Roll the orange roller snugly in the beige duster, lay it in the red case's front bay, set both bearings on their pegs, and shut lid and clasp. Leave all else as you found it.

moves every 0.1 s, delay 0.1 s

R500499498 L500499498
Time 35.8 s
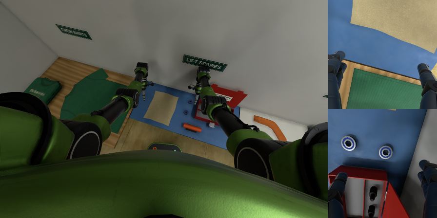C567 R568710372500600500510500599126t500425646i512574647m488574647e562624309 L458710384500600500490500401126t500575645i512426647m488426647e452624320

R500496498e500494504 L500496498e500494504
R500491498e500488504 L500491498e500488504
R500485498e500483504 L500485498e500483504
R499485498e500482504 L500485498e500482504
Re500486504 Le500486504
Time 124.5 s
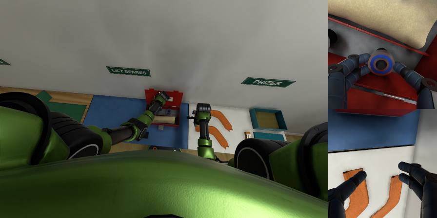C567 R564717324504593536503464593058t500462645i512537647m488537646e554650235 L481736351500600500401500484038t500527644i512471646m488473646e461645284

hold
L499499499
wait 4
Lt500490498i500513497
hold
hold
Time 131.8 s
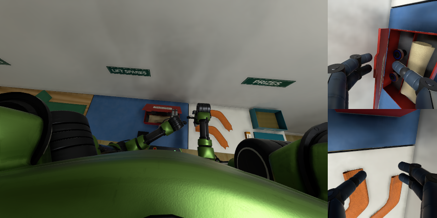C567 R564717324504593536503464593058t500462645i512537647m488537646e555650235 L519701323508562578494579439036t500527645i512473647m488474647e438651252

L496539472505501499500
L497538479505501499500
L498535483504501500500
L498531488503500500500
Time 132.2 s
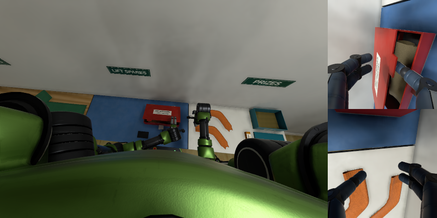C567 R564717324504593536503464593058t500462645i512537647m488537646e554650235 L518713315508557582494582443037t500527646i512473647m488474647e435650251

L499526491502500500500
L499521494502500499500
L499516496
L500513497501500499500
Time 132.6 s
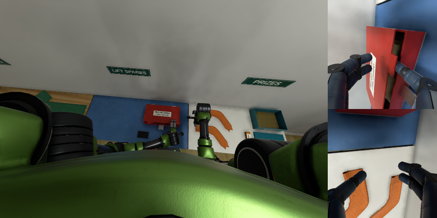C567 R564717324504593536503464593058t500462645i512537647m488537646e554650235 L518722313508555583495584446037t500527646i512473647m488474647e435650252

L500510497501500500500
L500508498
L500506498
L500505499501500500500
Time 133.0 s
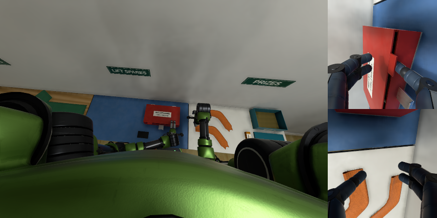C567 R564717324504593536503464593058t500462645i512537647m488537646e554650235 L518725312508554584495584446037t500527646i512473647m488474647e436650253

L500505499t500499499
L500504499
L499504499
L499504499t500499500
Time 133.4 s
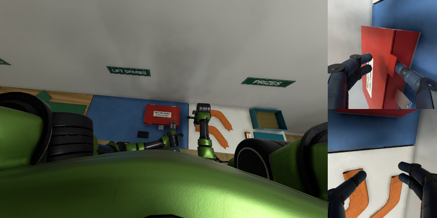C567 R564717324504593536503464593058t500462645i512537647m488537646e554650235 L518727312508553584495585447037t500527645i512473647m488474647e437650253

L498505498
L493505491501500500500
L486506482502500500500
L480507476503500500500t500501500
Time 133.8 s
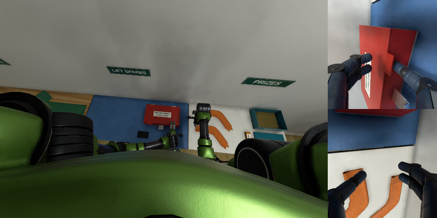C567 R564717324504593536503464593058t500462645i512537647m488537646e554650235 L516729310508553585495585448036t500526645i512473647m488474647e436650253

L478508476503501499500
L475512481
L474516487
L472517494
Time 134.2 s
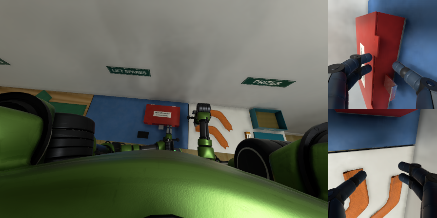C567 R564717324504593536503464593058t500462645i512537647m488537646e555650235 L510732304509550586495586450037t500527645i512473647m488474647e430650253

L471516498
L470511503
L471507505
L472502506
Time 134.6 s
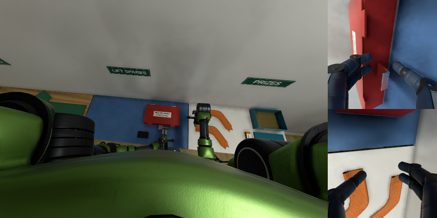C567 R564717324504593536503464593058t500462645i512537647m488537646e554650235 L499737304509550586495586450037t500527645i512473647m488474647e423648251

L474500506
L482499504
hold
hold
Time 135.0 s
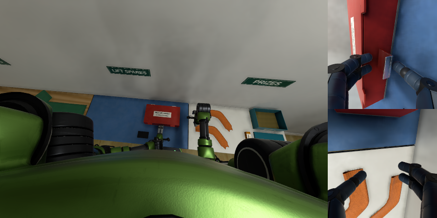C567 R564717324504593536503464593058t500462645i512537647m488537646e555650235 L493737306509550586495586450037t500527645i512473647m488474647e419647248

hold
hold
L500495501
L500490502
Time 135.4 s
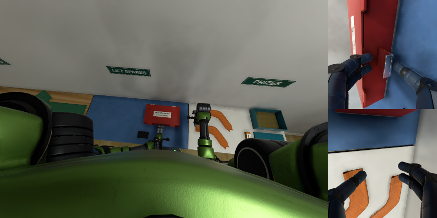C567 R564717324504593536503464593058t500462645i512537647m488537646e555650235 L492737306509550586495586450037t500527645i512473647m488474647e418646248

L500484504
L500482506
L501481508
L501482509t500499501
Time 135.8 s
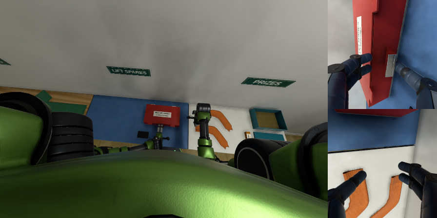C567 R564717324504593536503464593058t500462645i512537647m488537646e555650235 L492732308509550586495586450038t500528645i512473647m488474647e417646247

L501484509
L501487509t500498500
L501490509
L501493508t500497499
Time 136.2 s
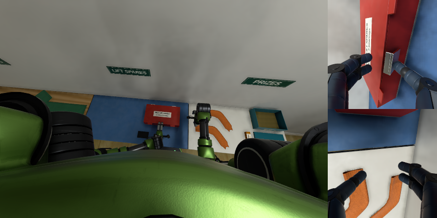C567 R564717324504593536503464593058t500462645i512537647m488537646e555650235 L493727311509550586495586450037t500528646i512473647m488474647e416645244

L501494508
L501495507
hold
Lt500501500
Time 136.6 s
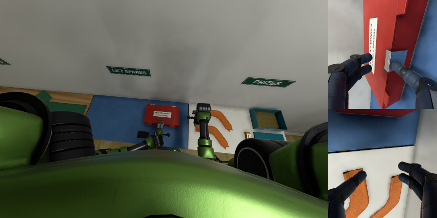C567 R564717324504593536503464593058t500462645i512537647m488537646e555650235 L493725314509550586495586450035t500526645i512473647m488474647e417646243

hold
hold
L498496490t500510500i500492500m500492500
L495491482t500521500i500484500m500484500
L490486478497500501500t500522500i500480500m500480500
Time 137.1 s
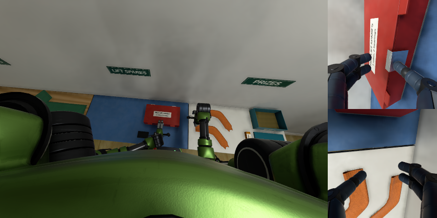C567 R564717324504593536503464593058t500462645i512537647m488537646e555650235 L493725312509550586495586450045t500532645i512470647m488470647e417646243

L486483481492500501500t500513500
L479479484487499502500
L474474485483499502500
L471472485482500502500
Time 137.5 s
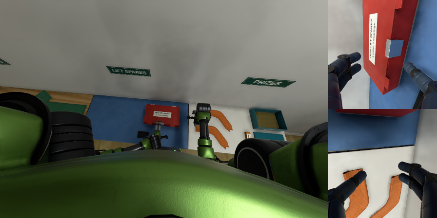C567 R564717324504593536503464593058t500462645i512537647m488537646e555650235 L486718306508561579494580440079t500549646i512453647m488453647e409642239

L472472485482500501500
L477476488485500501500
L482481491488500501500
L489489494
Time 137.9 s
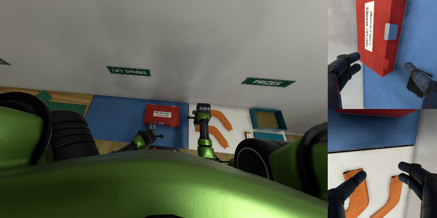C567 R564717324504593536503464593058t500462645i512537647m488537646e555650235 L478710301507574567493567426079t500549646i512452647m488452647e408638228

hold
hold
hold
hold
hold
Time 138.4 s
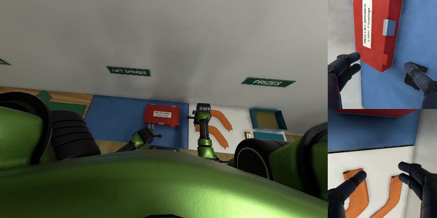C567 R564717324504593536503464593058t500462645i512537647m488537646e555650235 L477709301507576564492565424079t500549646i512452647m488452647e408638226

L501500500
hold
L501500500499500500500
hold
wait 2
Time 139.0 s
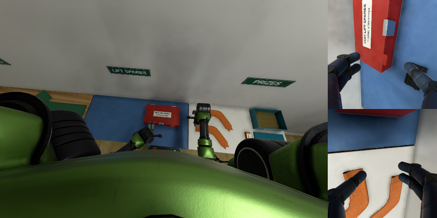C567 R564717324504593536503464593058t500462645i512537647m488537646e555650235 L477709301507577564492564424079t500549646i512452647m488452647e408638226

hold
hold
hold
hold
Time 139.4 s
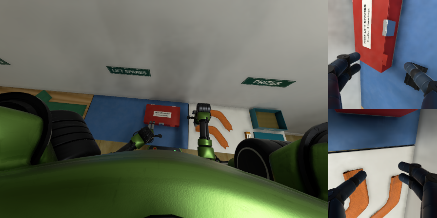C567 R564717324504593536503464593058t500462645i512537647m488537646e555650235 L477709301507577564492564424079t500549646i512452647m488452647e409638226

hold
hold
hold
hold
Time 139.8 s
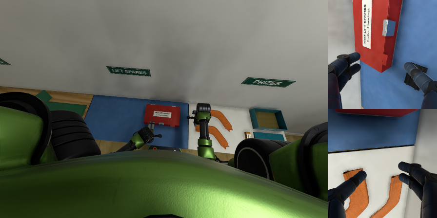C567 R564717324504593536503464593058t500462645i512537647m488537646e555650235 L477709301507577564492564424079t500549646i512452647m488452647e409638226

done
